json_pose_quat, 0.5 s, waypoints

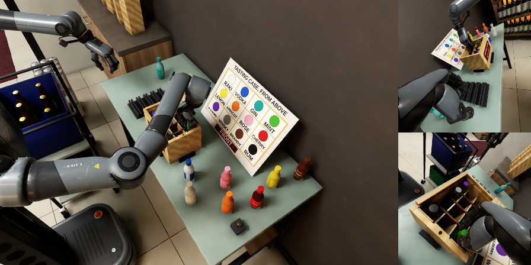R 656 -115 138, 3 -26 -97, -8 96 -26, 12, tips 16 30 124, 24 56 124, 6 60 124, -14 43 57. L 500 303 224, 1 0 -100, -67 75 0, 34, tips 17 -21 123, 26 -72 124, 6 -72 124, -13 -40 66. Base. Camera 314 -705 911, 35 53 -77, 83 -56 -1
{"right": {"position": [0.656, -0.115, 0.138], "rotation": [0.009, -0.044, 0.991, -0.130], "gripper": 0.012, "thumb": [0.016, 0.030, 0.124], "index": [0.024, 0.056, 0.124], "middle": [0.006, 0.060, 0.124], "ring": [-0.014, 0.043, 0.057]}, "left": {"position": [0.500, 0.303, 0.224], "rotation": [0.002, -0.357, 0.934, -0.001], "gripper": 0.034, "thumb": [0.017, -0.021, 0.123], "index": [0.026, -0.072, 0.124], "middle": [0.006, -0.072, 0.124], "ring": [-0.013, -0.040, 0.066]}, "base": [0.000, 0.000, 0.000]}

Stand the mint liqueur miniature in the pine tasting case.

{"right": {"position": [0.657, -0.116, 0.147], "rotation": [0.007, -0.044, 0.990, -0.134], "gripper": 0.018, "thumb": [0.016, 0.026, 0.124], "index": [0.024, 0.059, 0.125], "middle": [0.006, 0.063, 0.124], "ring": [-0.013, 0.043, 0.057]}, "left": {"position": [0.501, 0.303, 0.224], "gripper": 0.035, "thumb": [0.017, -0.022, 0.123]}}
